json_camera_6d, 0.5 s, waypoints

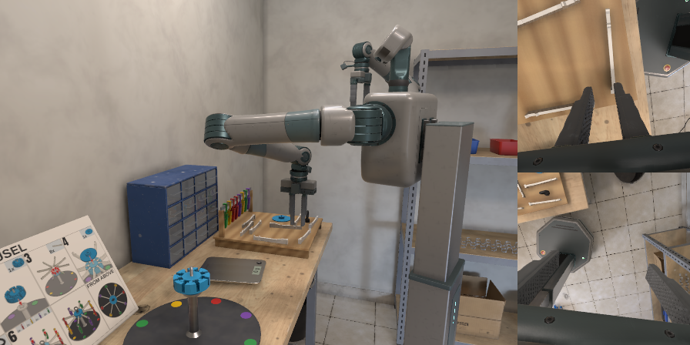R 468 -296 1621, 0 98 19, 63 -15 76, 128. L 150 191 1343, 0 98 18, 92 8 -38, 30. Base. Camera 571, 0 -98 -19
{"right": {"position": [0.468, -0.296, 1.621], "rotation": [-0.776, -0.118, 0.619, 0.630, -0.149, 0.762], "gripper": 0.128}, "left": {"position": [0.150, 0.191, 1.343], "rotation": [0.386, -0.169, 0.907, 0.922, 0.076, -0.379], "gripper": 0.030}, "base": [0.000, 0.000, 0.000]}

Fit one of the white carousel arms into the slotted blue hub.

{"right": {"position": [0.468, -0.296, 1.620], "rotation": [-0.776, -0.119, 0.619, 0.630, -0.149, 0.762], "gripper": 0.128}, "left": {"position": [0.176, 0.209, 1.363], "rotation": [0.407, -0.174, 0.897, 0.913, 0.080, -0.399], "gripper": 0.030}, "base": [0.000, 0.001, 0.000]}
